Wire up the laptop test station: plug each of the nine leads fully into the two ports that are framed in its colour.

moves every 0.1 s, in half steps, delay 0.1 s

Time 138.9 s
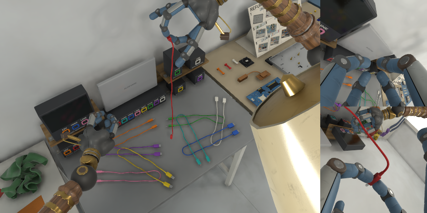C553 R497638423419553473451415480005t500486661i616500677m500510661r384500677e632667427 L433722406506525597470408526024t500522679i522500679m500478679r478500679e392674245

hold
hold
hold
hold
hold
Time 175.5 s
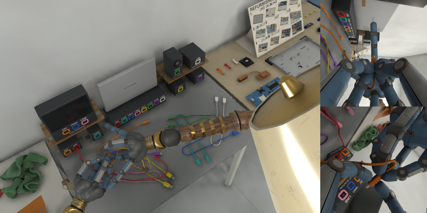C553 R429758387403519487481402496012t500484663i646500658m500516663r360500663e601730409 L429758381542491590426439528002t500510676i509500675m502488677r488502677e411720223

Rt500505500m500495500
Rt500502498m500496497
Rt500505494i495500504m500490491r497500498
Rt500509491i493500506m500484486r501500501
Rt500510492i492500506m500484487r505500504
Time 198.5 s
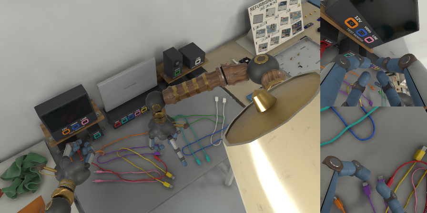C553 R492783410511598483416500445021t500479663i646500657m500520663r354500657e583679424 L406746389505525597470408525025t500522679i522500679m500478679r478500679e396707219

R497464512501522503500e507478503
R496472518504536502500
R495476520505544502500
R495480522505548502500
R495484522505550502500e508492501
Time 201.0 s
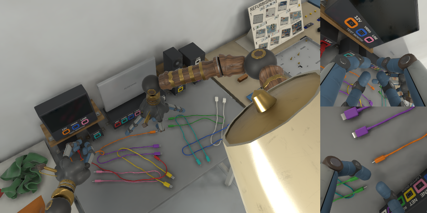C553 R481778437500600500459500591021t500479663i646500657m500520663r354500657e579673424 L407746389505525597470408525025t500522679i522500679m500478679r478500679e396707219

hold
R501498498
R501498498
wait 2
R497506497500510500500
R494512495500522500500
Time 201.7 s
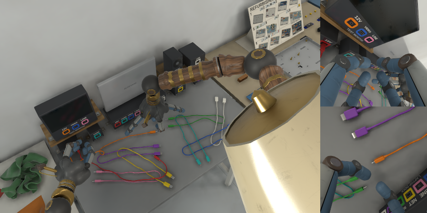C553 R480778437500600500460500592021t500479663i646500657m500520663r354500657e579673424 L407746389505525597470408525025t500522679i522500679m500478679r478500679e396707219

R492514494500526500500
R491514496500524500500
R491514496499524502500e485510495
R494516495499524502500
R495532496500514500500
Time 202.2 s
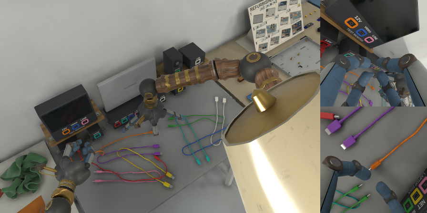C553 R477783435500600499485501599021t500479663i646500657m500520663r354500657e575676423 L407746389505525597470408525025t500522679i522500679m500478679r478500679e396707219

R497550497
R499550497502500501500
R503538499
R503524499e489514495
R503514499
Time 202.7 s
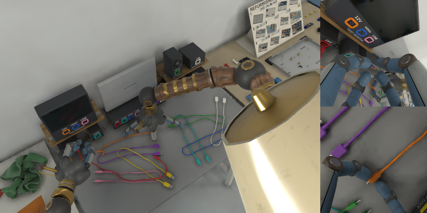C553 R476794435500600500487500599021t500479663i646500657m500520663r354500657e572683422 L407746389505525597470408525025t500522679i522500679m500478679r478500679e396707219

R503506499
hold
Rt500502500m500498500
Rt500505500m500495500
R503502499
Rt500504500m500496500
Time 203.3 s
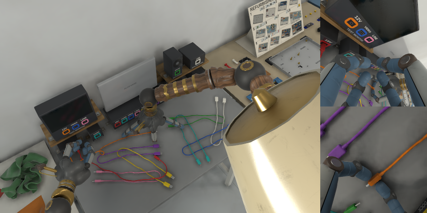C553 R476796435500600500487500599014t500483662i646500657m500517662r354500657e572684421 L407746389505525597470408525025t500522679i522500679m500478679r478500679e396707219

Rt500504501m500496501
Rt500504501m500496501
Rt500499500m500499500
Rt500501498i497500503m500497497r503500503
Rt500503496i493500506m500493494r507500506
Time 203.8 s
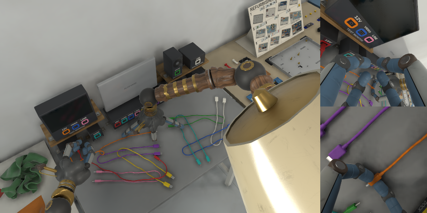C553 R476796435500600500487500599008t500486663i646500657m500514663r354500657e572684421 L407746389505525597470408525025t500522679i522500679m500478679r478500679e396707219

Rt500505496i493500506m500493494r507500506
Rt500505497i492500506m500493495r508500506
Ri492500506r508500506
Ri492500506r508500506
Ri492500506r508500506
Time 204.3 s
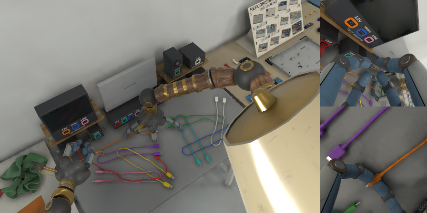C553 R476796435500600500487500599006t500487661i640500663m500513661r359500662e572684421 L407746389505525597470408525025t500522679i522500679m500478679r478500679e396707219

hold
hold
R503502499i492500506r508500506
R503496499
R503488499
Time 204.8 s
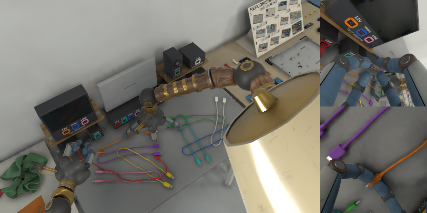C553 R476795435500600500487500599006t500487661i637500665m500513661r362500664e572684421 L407746389505525597470408525025t500522679i522500679m500478679r478500679e396707219

R503482499i492500506r508500506
R503476499i492500505r508500505
R503466499r508500505
R503460499i498500501r508500505e498478504
R502456501i496500502r508500504e498476504
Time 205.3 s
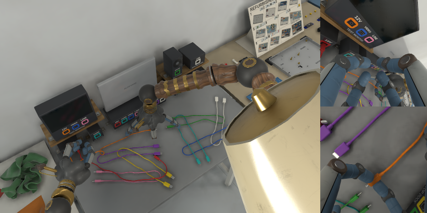C553 R476789435500600500487500599006t500487661i626500672m500513661r373500672e573681422 L407746389505525597470408525025t500522679i522500679m500478679r478500679e396707219

R503456499e501478503
R503466499
R502476501i496500502r504500502
R501486498
Ri496500502r504500502
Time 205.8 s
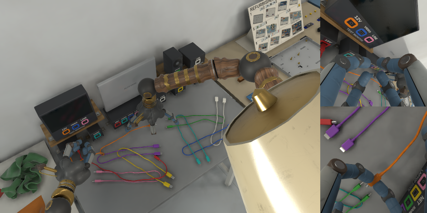C553 R476780435500600500487500599006t500487661i622500675m500513661r382500676e575675423 L407746389505525597470408525025t500522679i522500679m500478679r478500679e396707219

hold
R503500499
Ri498500501
hold
R503494499t500506496i499500500m500491494r499500499 L505500498
R502478496500496500500t500509494m500486490 L510506493502504496500
R497462492500492500500t500510493i499500500m500485489 L515510487501508492500
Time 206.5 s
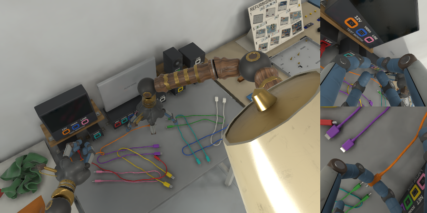C553 R476779435500600500486500599006t500487661i617500677m500513661r384500677e575674423 L407746389505525597469408525025t500522679i522500679m500478679r478500679e396707219

R492454483500480500500e491476500 L519514482503514484500
R487454476500466500500i499500500m500484488r501500500e483476499 L523518484504522477500
R480460471500456500500i499500500e477480496 L533520486506528472500
R475468467500450500500e474488495 L541522486507528470500
R474474464502450501500e474490495 L547522488507524475500
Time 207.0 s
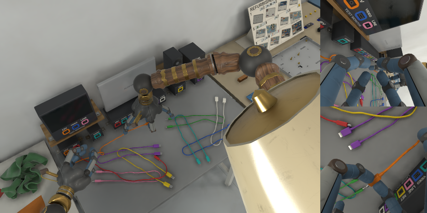C553 R472768429500600500458499591005t500488661i616500677m500512661r385500677e572667423 L414751385528517595456415528025t500522679i522500679m500478679r478500679e393702221

R473476462505450504500e480488495 L552516493507520479500
R474478460513454510500 L549510498504512486500
R478482462520460518500 L539508500
R481486463523464526500 L524502500500502500500
R482488466525468533500
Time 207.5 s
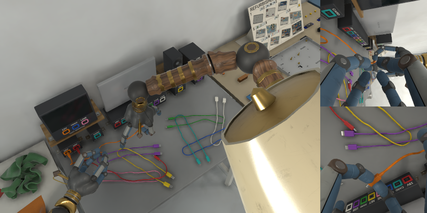C553 R464763420491599509426487566005t500488661i616500677m500512661r385500677e571663423 L425755384540509591448420530025t500522679i522500679m500478679r478500679e394706224

R483492468524470535500e544506509 L503498499
R483494468521468536500e547514508
R481494469519468537500e554532507 Le499504506
R483496470518468539500e557550504
R482496472514468541500
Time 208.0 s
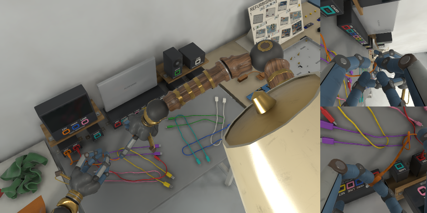C553 R457760411455587521420451534005t500488661i616500677m500512661r385500677e584666425 L426755384541509591449420531025t500522679i522500679m500478679r478500679e394706224

R482498472512468542500
R481498474510470542500
R481500474507470543500
R482500477506468545500
R481500478504470546500
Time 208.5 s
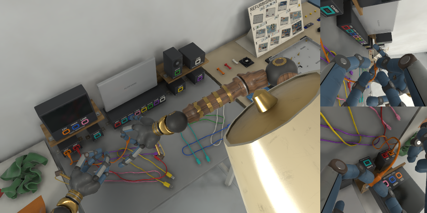C553 R449759402419558508442418503005t500488661i616500677m500512661r385500677e605692422 L426755384541509591449420531025t500522679i522500679m500478679r478500679e394706224

R480502480500474548500
R480504480498476548500
R480504480497482547500
R481504483496490544500
R481506485496494542500
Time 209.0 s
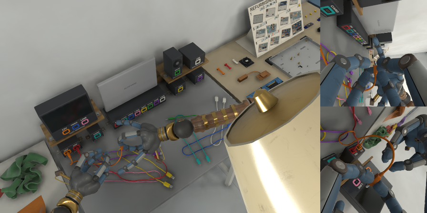C553 R443757396403522489478403494005t500488661i616500677m500512661r385500677e613718411 L426755384541509591449420531025t500522679i522500679m500478679r478500679e394706224

R479504484496496542500
R476502485495500535500 L508500501500504500500
R475502487496502523500 L521502503498512499500
R480500491497500512500 L529504504497512501500
L529502504499506502500
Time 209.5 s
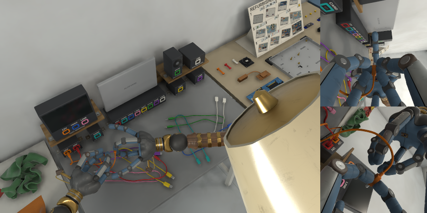C553 R436757391402490485511401497005t500488661i616500677m500512661r385500677e608745391 L428755384545509589450420533025t500522679i522500679m500478679r478500679e392704227

R502500501499502502500 L525502503e499502513
L520500500
L513500499
hold
L503498499
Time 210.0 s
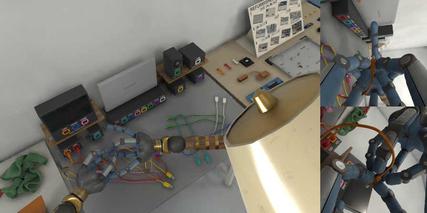C553 R435757391402487486513401498005t500488661i616500677m500512661r385500677e606746389 L434756385547510588451420535025t500522679i522500679m500478679r478500679e392704229

hold
hold
hold
L503500497504496500500
L502502495506492501500t500498500i498500500m500502500r503500500
L502502495504494502500t500492500i492500500m500508500r508500500
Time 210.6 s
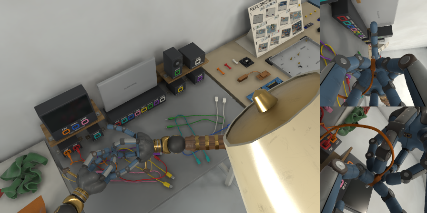C553 R435757391402487486513401498005t500488661i616500677m500512661r385500677e606746389 L434757385545508589451419532025t500522679i522500679m500478679r478500679e393706228

R503496499 L503500497502498501500t500498499i498500499m500502499r503500499
Lt500493496i489500494m500511494r511500494
Lt500497500i497500500m500504500r504500500
Lt500498502i499500502m500501502r497500502
Lt500500502i501500503m499495502r496499502
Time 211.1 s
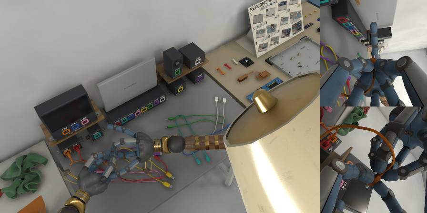C553 R435757391402487486513401498005t500488661i616500677m500512661r385500677e606746389 L434757384543507590450419530010t500514677i514500677m501485678r485501678e395710226

Lt500499500i499500500m499502499r503499499
Lt500492495i488500493m500513493r515499493
Lt500486491i480500487m500523487r524500486
Lt500485490i478500485m499525484r526499483
Lt500487492
